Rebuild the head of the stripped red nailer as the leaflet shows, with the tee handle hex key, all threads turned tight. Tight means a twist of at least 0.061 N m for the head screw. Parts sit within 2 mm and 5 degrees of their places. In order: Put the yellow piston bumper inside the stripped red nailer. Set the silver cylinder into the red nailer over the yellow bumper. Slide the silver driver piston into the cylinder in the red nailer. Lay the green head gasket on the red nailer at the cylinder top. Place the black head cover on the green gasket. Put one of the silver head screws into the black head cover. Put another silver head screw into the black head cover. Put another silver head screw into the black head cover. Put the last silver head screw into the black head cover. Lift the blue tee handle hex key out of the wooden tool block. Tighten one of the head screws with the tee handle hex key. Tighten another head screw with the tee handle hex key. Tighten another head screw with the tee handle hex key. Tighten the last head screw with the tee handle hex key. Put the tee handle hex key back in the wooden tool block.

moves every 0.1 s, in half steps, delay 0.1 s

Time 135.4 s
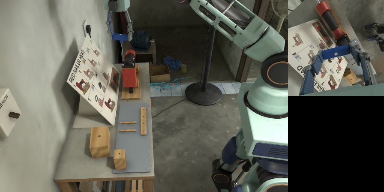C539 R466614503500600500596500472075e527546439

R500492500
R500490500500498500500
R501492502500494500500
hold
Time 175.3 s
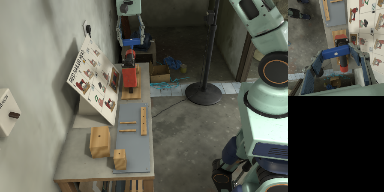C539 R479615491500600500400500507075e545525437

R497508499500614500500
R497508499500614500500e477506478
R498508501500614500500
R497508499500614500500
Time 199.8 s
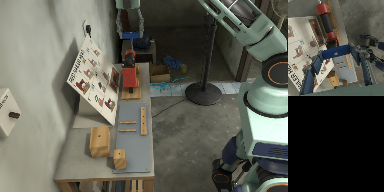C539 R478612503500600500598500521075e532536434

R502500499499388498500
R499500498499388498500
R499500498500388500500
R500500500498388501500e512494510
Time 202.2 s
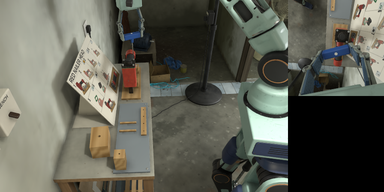C539 R478614502500600500407500463075e543531444

R500512500500548500500
R500508500500592500500
R498508501500612500500
R498508501500618500500
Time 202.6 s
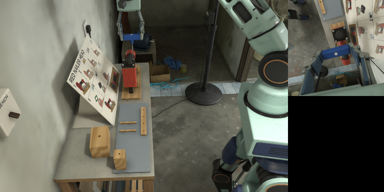C539 R478614502500600500402500520075e541532442

R498508501500618500500
R498508501500618500500
R498508501500616500500
R498508501500620500500
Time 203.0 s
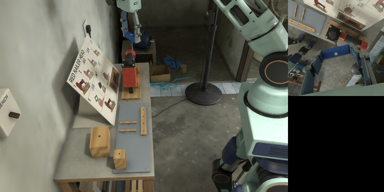C539 R478614503500600500454500589075e538533439

R498508501500618500500e479510482
R498508501500616500500e478510480
R498508501500618500500
R498508501500618500500
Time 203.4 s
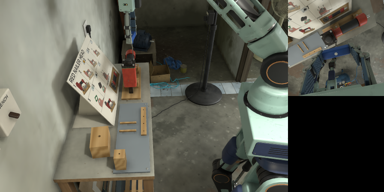C539 R478614503500600500540500592075e534534436

R498508501500618500500
R500508500502616499500
R500508500502618499500
R501508502501618502500
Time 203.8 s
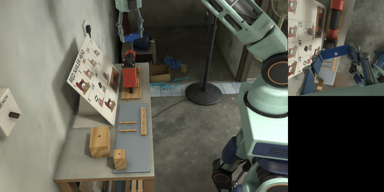C539 R478614503500600500596500526075e531536433

R501508502501616502500
R500508500500616500500e478516484
R500508500500618500500
R500508500502618499500
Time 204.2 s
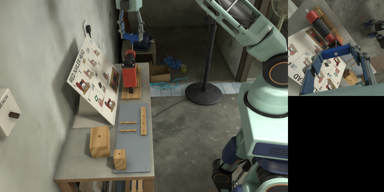C539 R478615503500600500582500442075e527538430

R500508500502618499500
R500508500500616500500
R500508500500618500500
R499508498500610500500
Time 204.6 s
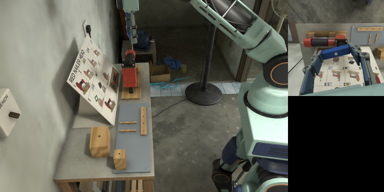C539 R479615503500600500507500400075e525541428

R499508498500568500500
R498508501499524498500e492514493
R498508501
hold
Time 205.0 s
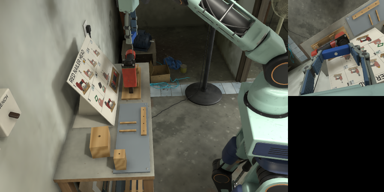C539 R478615503500600500476500403075e523543427

hold
R500496500500500500500
R500484500500492500500
R500482500500452500500
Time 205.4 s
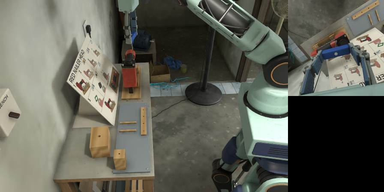C539 R478615503501600500478500402075e523543427

R500484500500410500500
R503494501500392500500
R499502503500388500500
R500500500498388501500
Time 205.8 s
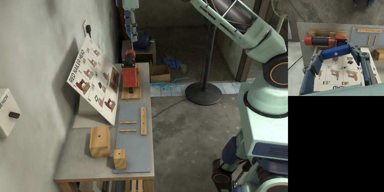C539 R478612503500600500552500415075e527539429

R500500500499390498500
R500500500500388500500e509494509
R500500500500390500500
R500500500500388500500
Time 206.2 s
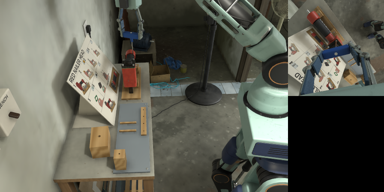C539 R478612503500600500599500483075e529537431

R498500501499388498500
R498500501499386498500
R499500498500386500500
R501500497500388500500
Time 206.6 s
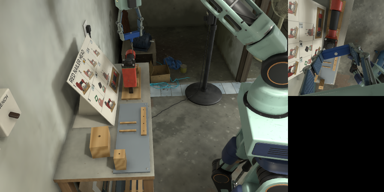C539 R478613503500600500577500564075e533535435

R499498498500390500500
R499500498499388498500
R500500500499388498500e510494511
R500500500500386500500
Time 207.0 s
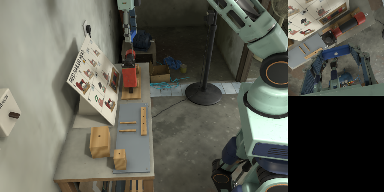C539 R478613503501600500503500600075e536534437

R502500499498386501500
R502500499500388500500
R500500500500390500500
R501500497499386498500
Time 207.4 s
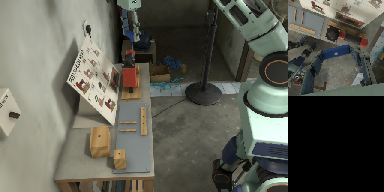C539 R478613503500600500426500567075e539532440

R502498499499388498500
R502498499500388500500e511498508
R500500500500394500500
R500500500500422500500
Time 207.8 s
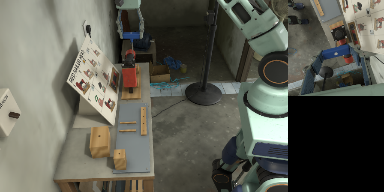C539 R478613502500600500401500489075e542532443

R501498502500454500500
R502500499498480501500
hold
R500500500500500500500
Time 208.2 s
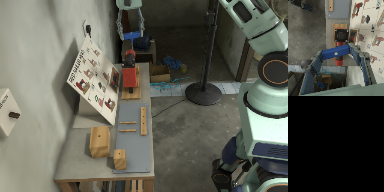C539 R478613502500600500405500469075e543532444

hold
hold
R500502500
R500506500500498500500
R500512500
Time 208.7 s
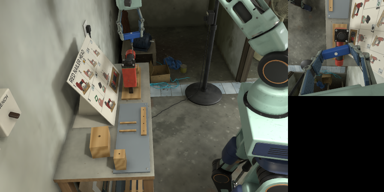C539 R478613502500600500405500468075e543532444

R500514500500508500500
R498512501500550500500
R498508501500594500500
R498508501500612500500
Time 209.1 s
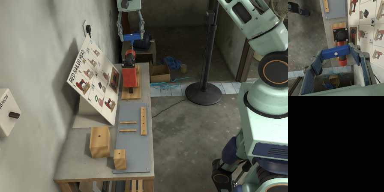C539 R478614503500600500400500504075e541532443

R498508501500618500500
R498508501500618500500
R496508502502618499500
R496508502502616499500
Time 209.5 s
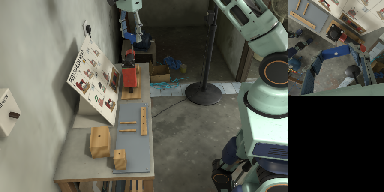C539 R478615503500600500440500580075e538533440

R496508502502618499500e478506480
R498508501501618502500e478506480
R498508501503618501500
R498508501502618499500
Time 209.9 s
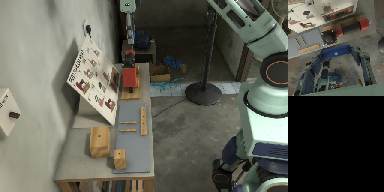C539 R478615503500600500524500597075e534535436

R497508504502618499500
R499508503501618502500
R499508503503618501500
R499508503502618499500
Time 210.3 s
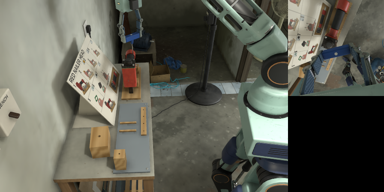C539 R478615503500600500591500543075e531536434

R499508503502618499500
R501508502503618501500e480510479
R500508500503618501500
R500508500502618499500
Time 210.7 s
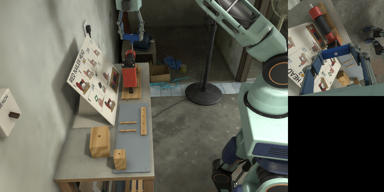C539 R478615503500600500589500455075e528539431

R498508501502616499500
R500508500502616499500
R500508500502616499500
R500508500502620499500e478520484
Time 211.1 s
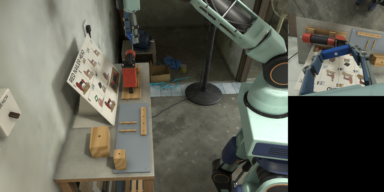C539 R478615503500600500523500403075e525541429

R498508501502610499500
R497508499502568499500
hold
R498508501500504500500
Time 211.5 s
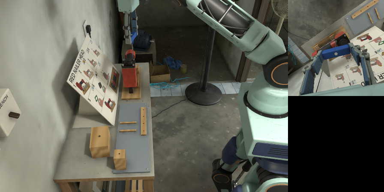C539 R478615503500600500470500404075e522544427

hold
R498506501
R500494500
R500484500500492500500
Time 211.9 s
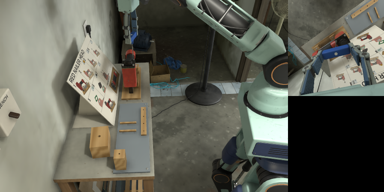C539 R478615503500600500470500405075e522543427

R500480500500452500500
R502482499500410500500
R502496499500392500500
R499504503500388500500
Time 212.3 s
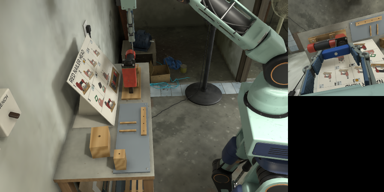C539 R478612503500600500527500404075e525540428

R499502503500390500500e511492508
R500500500500388500500
R499500498499388498500
R500498500499388498500
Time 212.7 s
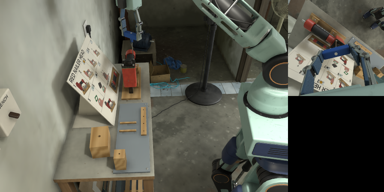C539 R478613503500600501590500456075e528538430

R498500501499386498500
R498500501498388501500
R498500501498388501500
R500500500500388500500e510492506
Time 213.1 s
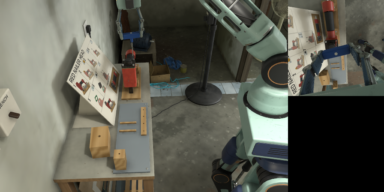C539 R478613503500600500592500540075e532536434

R499500498500388500500
R498500496499388498500
R500498500500390500500
R500500500500388500500
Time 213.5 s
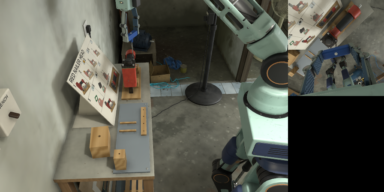C539 R478613503500600500529500596075e534534436

R502500499500388500500
R499500498500388500500
R499498498500388500500
R502500499499388498500
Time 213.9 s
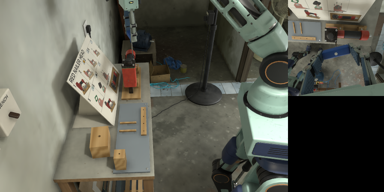C539 R478613503500600500447500585075e538533439

R502500499499386498500e510496511
R502500499500388500500
R502500499500390500500
R502500499500394500500
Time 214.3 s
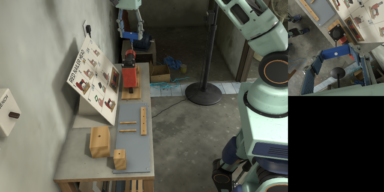C539 R478613502500600500401500515075e541532442

R500500500500422500500
R500500500500454500500
R500500500500478500500
hold
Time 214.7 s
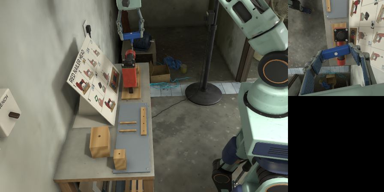C539 R478613503500600501403500474075e543531443

hold
R500502500
R500504500
R500510500
R500514500500508500500
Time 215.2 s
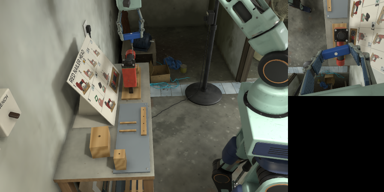C539 R478614503500600501403500474075e542531443

R500512500500548500500
R498508501500594500500
R497508499500614500500
R497508499500616500500e478506480
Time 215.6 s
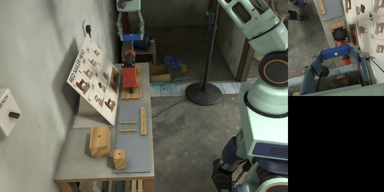C539 R478615503500600500402500522075e540532442

R497508499500616500500
R497508499500618500500
R498508501500616500500
R498508501500616500500
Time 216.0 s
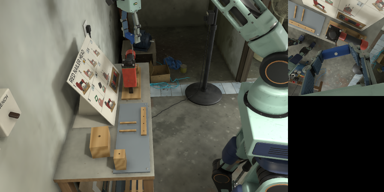C539 R478615503500600500455500589075e536533438

R498508501500618500500
R498508501502616499500
R498508501502616499500
R498508501500618500500
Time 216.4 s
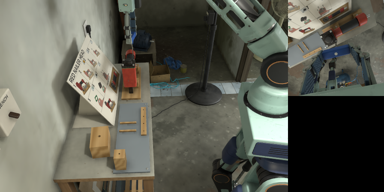C539 R478615503500600500540500592075e533535436

R501508502501618502500e479512482
R500508500503618501500
R498508501502618499500
R498508501500618500500
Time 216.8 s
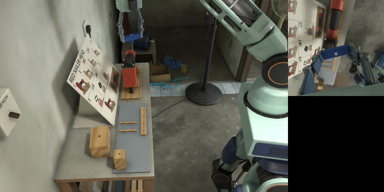C539 R478615503500600500596500526075e529538432

R501508502500618500500
R500508500503618501500
R500508500502618499500
R500508500500610500500
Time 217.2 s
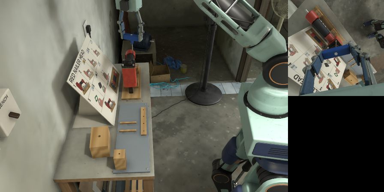C539 R478615503500600500581500442075e527540430

R500508500500568500500
R500508500502524499500
hold
hold
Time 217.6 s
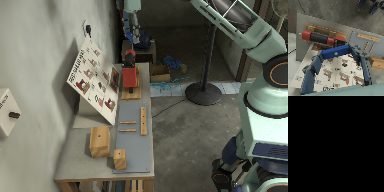C539 R478615503500600500551500414075e526540429

R498514501500518500500
R498518501500536500500e486512491
R497524499500542500500
R497530499502544499500
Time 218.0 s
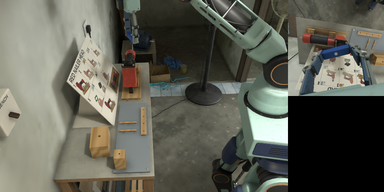C539 R479615503499600500535500406075e524541428

R497532499499544498500
R498532501499544498500
R498532501499544498500
R498532501499544498500
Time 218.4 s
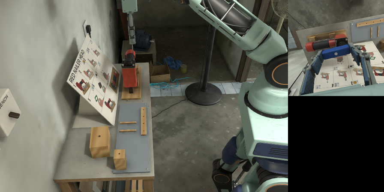C539 R479615503500600501503501400075e523543427

R498532501499544498500
R497532499499542498500
R496504505500488500500
hold
